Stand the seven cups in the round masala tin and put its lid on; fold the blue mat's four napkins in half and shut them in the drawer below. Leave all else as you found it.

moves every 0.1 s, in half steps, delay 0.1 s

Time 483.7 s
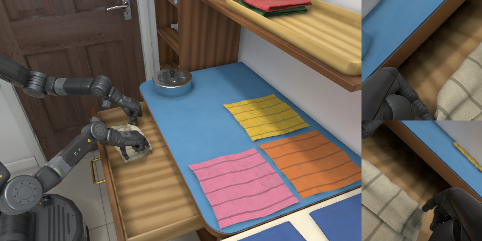C538 R447699459518598510585480548055t515500624i515595625m506544575r490540566l478539560e384653370 L438697505503600500401503484000t507443620i521473614m506450567r490457556l478458551e336653519

R498502499
hold
hold
hold
L498496499
L497494497
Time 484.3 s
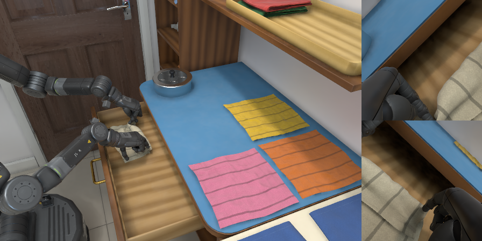C538 R447700459518598510585480548055t515500624i515595625m506544575r490540566l478539560e383653371 L438697505503600500401503484000t507443620i521473614m506450567r490457556l478458551e336653519

L493490495
L492486492
L492482492i503511491m500502500
L491482492
L491484492
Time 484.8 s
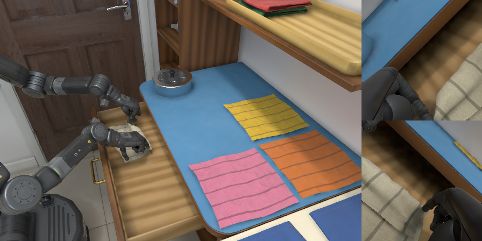C538 R447700459518598510585480548055t515500624i515595625m506544575r490540566l478539560e383653371 L437694503504600500401504484000t507443620i521473614m506449567r490457556l478458551e335654519

L491486492
L489490491t508514504i495477511m501504502r500501503l501501503
L487494490m501506504r500502506l501502505
L483496488i497478511m500506505r500502507l501502506
L483498488t509492495i501499501m500503501r500500503l500501502
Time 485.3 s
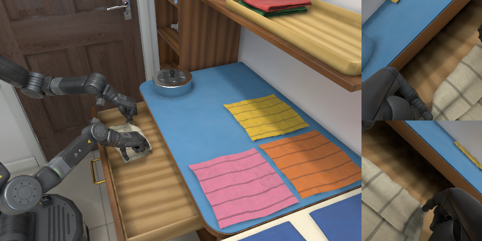C538 R447700459518598510585480548055t515500624i515595625m506544575r490540566l478539560e383653371 L434692501503600500401503484000t507451621i519460621m506455570r490459561l479460555e333655519

L483500488t507496498i502499501m500500497r500499497l500499498
L482500490t506508503i500489504m500500497r500500497l500500498
L484498491t505508504i500488504m500501500r500500501l501500500
L485500489m500501503r500501504l501501503
L483500488t505506503m500501504r500500504l501501503
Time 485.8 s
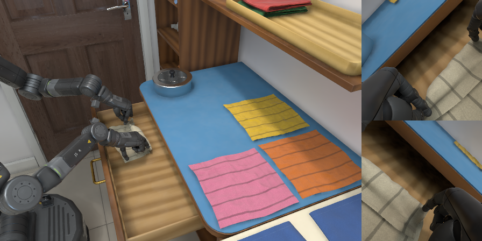C538 R447700459518598510585480548055t515500624i515595625m506544575r490540566l478539560e383653371 L430692498504600500401504484000t508452621i519457623m506456569r490459561l479460555e330657519

L484500491t504506503i500491503m500500504r500500503l500501503
L490498493t504506502m500500503r500500503l500500502
L493500497t504506502l500500502
Li501491503
L498498499i501492503m500500501
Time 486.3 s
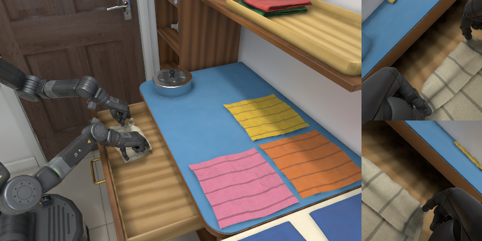C538 R447700459518598510585480548055t515500624i515595625m506544575r490540566l478539560e383653371 L427693497503600500401503484000t508454622i519455624m506456574r490460566l479461559e328658519

hold
hold
Lt503499500i501501500m500500499
Lt502489496i502511495m500500497r500500498l500500498
L497496501t502492497i502509496m500500498
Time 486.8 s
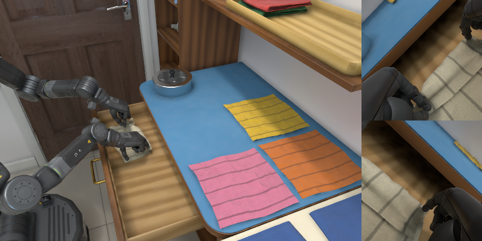C538 R447700459518598510585480548055t515500624i515595625m506544575r490540566l478539560e383653371 L427693496503600500401503484000t511456623i522451625m506456573r490459565l479461559e328658519

L498494504t501507500i499495500m500501500r500500499l500500499
L498492510t501527503i496475504m500500502r500500502l500500501
L498490514t501530503i496473503m500500502
L498486519t501523501i496476501l500500502
L499484522t501510500
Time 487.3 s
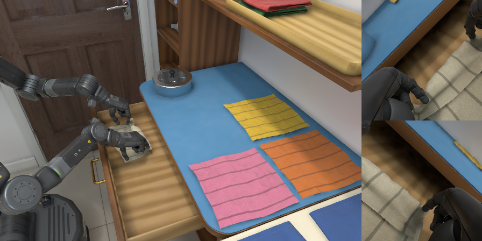C538 R447700459518598510585480548055t515500624i515595625m506544575r490540566l478539560e383653371 L427691499503600500401503484023t512480624i519429626m506456574r490460566l478461559e328657521

L499484522i498494499
L499484522t501501500i498499499
L499484522t501500500
L499484522i498500500
L499486522t501499500i499500500
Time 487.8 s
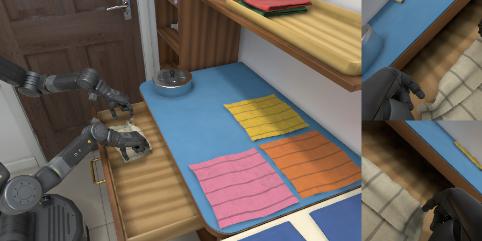C538 R447700459518598510585480548055t515500624i515595625m506544575r490540566l478539560e383653371 L427687506503600500401503484029t513484624i516423625m506456574r490459566l478461560e328655524

L498486521
L498488521501500498500t501499500i499501500
L499492522
L499498522502500496500t501500500
L500498520
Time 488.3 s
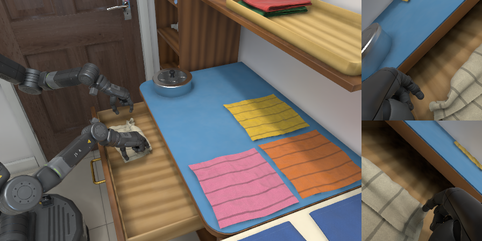C538 R447700459518598510585480548055t515500624i515595625m506544575r490540566l478539560e383653371 L428685512505600501401505484028t514483624i515424625m506456574r490459566l478461560e326654527

L498500514501500498500
L500498511499500497500e495496511
L498500506501500498500
hold
hold
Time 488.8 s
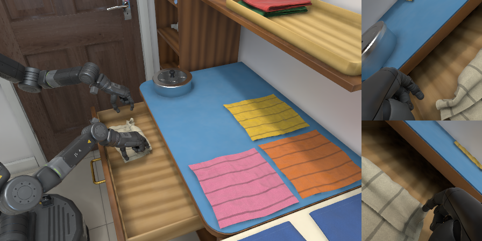C538 R447700459518598510585480548055t515500624i515595625m506544575r490540566l478539560e383654371 L428686514506600501402507484028t515483624i515424625m506456574r490459566l478461560e325653529

hold
L503498499501500498500t500505500i500494500
L504500500t500511500i500489500
L506504501503500499500t500516500i500484500
L508504501505500498500t500516500i500485500
L509504499506500496500
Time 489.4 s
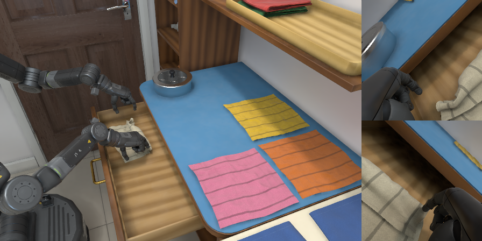C538 R447700459518598510585480548055t515500624i515595625m506544575r490540566l478539560e384654371 L429687514508600503402508484051t515498624i515408626m506456574r490459566l478461560e326653528

L509504499
L509504499503498497500
L511504500505498498500
L509504499506500496500
L508504501506500496500
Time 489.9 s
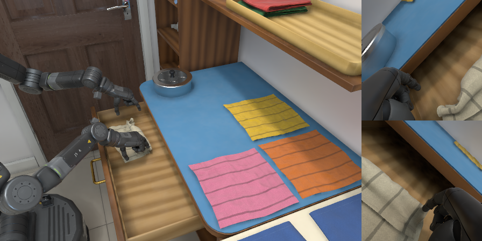C538 R447700459518598510585480548055t515500624i515595625m506544575r490540566l478539560e383654371 L432688515510599508402512484058t515503624i515403626m506456574r490459566l478461560e328654526

L508506501
L511504500503500497500
L511504500506500496500
L508506501
L508504501503498497500
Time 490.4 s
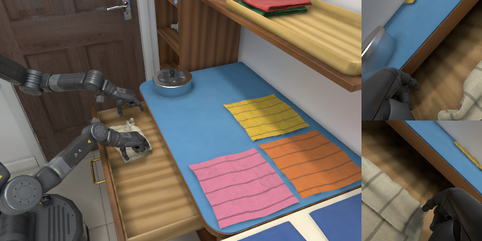C538 R447700459518598510585480548055t515500624i515595625m506544575r490540566l478539560e383654371 L435691515513598512402514484058t515503624i515403626m506456574r490459566l478461560e329654525

L508504501505498498500
L509506499505500498500
L511504500506500496500
L508506501
L506508501
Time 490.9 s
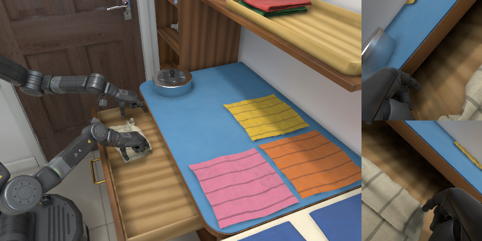C538 R447700459518598510585480548055t515500624i515595625m506544575r490540566l478539560e383654371 L438692516515598516403517484058t515503624i515403626m506456574r490459566l478461560e331654523

L506510501
L506512501
L506512501
L504510500
L504508500
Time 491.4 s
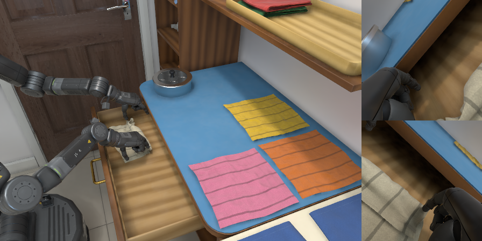C538 R447700459518598510585480548055t515500624i515595625m506544575r490540566l478539560e383654371 L440696516515598516403517484058t515503624i515403626m506456574r490459566l478461560e332654521

L503510499
L500508500
L498510499
L497510501
L498508499
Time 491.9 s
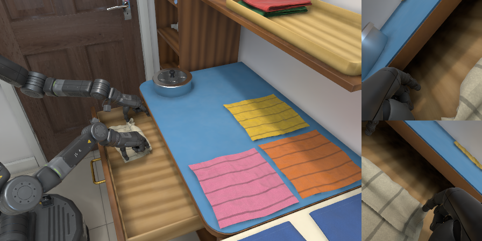C538 R447700459518598510585480548055t515500624i515595625m506544575r490540566l478539560e383654371 L441699516515598516403517484058t515503624i515403626m506456574r490459566l478461560e332655520

L500504500
L498504499
hold
L498500499
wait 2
Lt501499500
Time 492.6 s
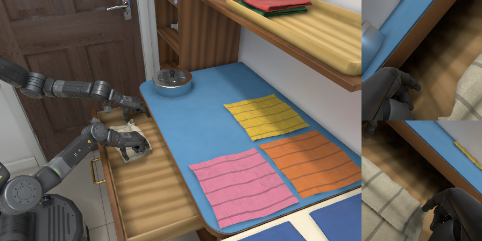C538 R447700459518598510585480548055t515500624i515595625m506544575r490540566l478539560e383654371 L441700516515598516403517484058t515503624i515403626m506456574r490459566l478461560e333655520

hold
L496500500
L492500499
L488500497
L485498494
L485498494t501501500
L485498496
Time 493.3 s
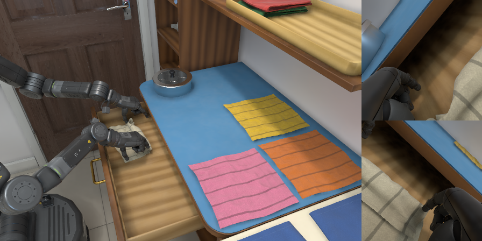C538 R447700459518598510585480548055t515500624i515595625m506544575r490540566l478539560e383654371 L438700515515598516403517484057t515501624i515403626m506456574r490459566l478461560e330656520

L485500496t501502500
L485500494
L485500494
L485500496
L485500496
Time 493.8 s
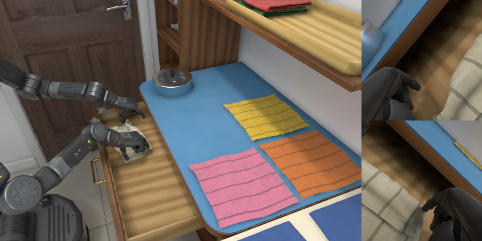C538 R447700459518598510585480548055t515500624i515595625m506544575r490540566l478539560e383654371 L435700514515598516403517484058t515502624i515403626m506456574r490459566l478461560e327657521

L485500496
L485500496t501502500
L485500496
L487500494
L491500496
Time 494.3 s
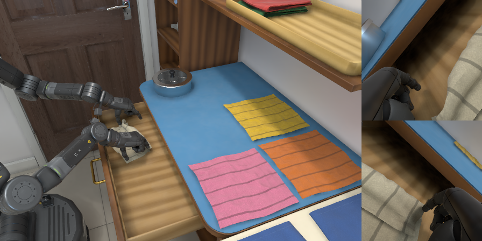C538 R447700459518598510585480548055t515500624i515595625m506544575r490540566l478539560e383654371 L431700513515598516403517484058t515503625i515403626m506456574r490459566l478461560e324659521

hold
hold
hold
L502500501t500496500i500505500
L506500502t500490500i500510500
L509500504499500497500t500488500i500511500
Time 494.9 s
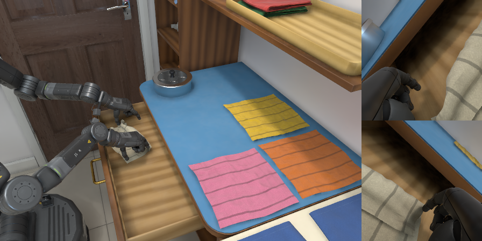C538 R447700459518598510585480548055t515500624i515595625m506544575r490540566l478539560e384654371 L431700513514598516403517484056t515502624i515407626m506456574r490459566l478461560e324659521

L512500503497500497500t500489500i500509500
L514500504496500498500t501495500i501504500l501500499
L514500504t502483499i502517498m500500498r500500498l501500498
L513500506498502499500t503469495i503530494m500500497r500500497l501500497
L513498506497502497500t503465493i503532492m500500497e510490507
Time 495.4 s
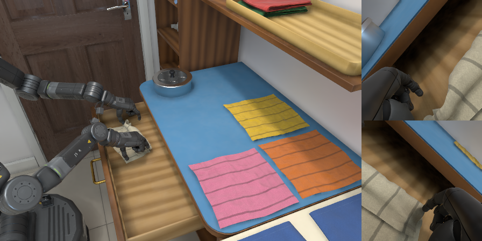C538 R447700459518598510585480548055t515500624i515595625m506544575r490540566l478539560e384654371 L434701514515598514403517484029t515485624i516425625m506456573r490459565l479461559e326657521

L515496506t499510501i498486502m500500502r500500502l500500502e513490506
L514496504498500499500m500500502r500500502l500500502
L512498503m500500502
L514498504496500498500t500510500m500500501
L513500506t500505500
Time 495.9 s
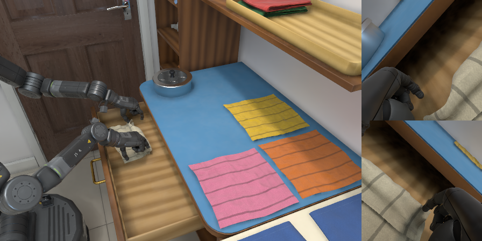C538 R447700459518598510585480548055t515500624i515595625m506544575r490540566l478539560e383653371 L438701515516598512403517484034t515487625i515418626m506457574r490460566l479461559e330655521

L511500505498500499500t501503500
L509500504498500499500
L506502502
L502502501t501499500
L500502500t501498500
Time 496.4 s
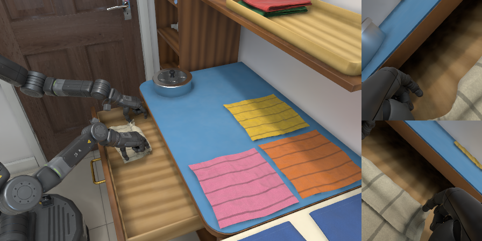C538 R447700459518598510585480548055t515500624i515595625m506544575r490540566l478539560e383653371 L441701516516598510403517483040t515491624i515418626m506457574r490460566l479461559e332654521

hold
Lt500497500
Rt500504500i500497500 Lt500497500i500502499
R498494499t500510500i500492500 L498498499t500492500i500507499
R498488499t500513500i500488500 L496494498t500488500i500512500
R498480499t500513500i500488500 L496486498t500489500i500510500
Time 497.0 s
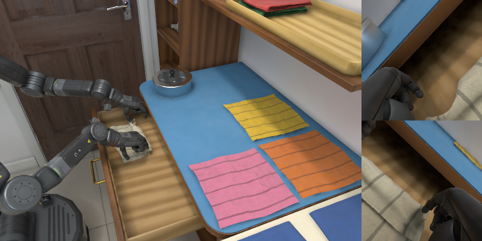C538 R447699459518598510585480548042t515508624i515587626m506544575r490540566l478539560e384653370 L441700516516598510403517483029t515484624i515424625m506457574r490460566l479461559e332654521

R498476499t500511500i500488500 L496480498t500492500i500505500
R500480500t500510500i500488500 L496478498t500498500i500503500
R503486503499500502500t500499500i500499500 L498478499t500498500
R504490506498500504500t501509499i501490498m500500498r500500499l501500499 L498480499t501496499i501507499m500500499
R506492507498500506500t500499500i499497500m501500500r499500500l501500500 L496482498497502501500t500499500i500501500m500499500
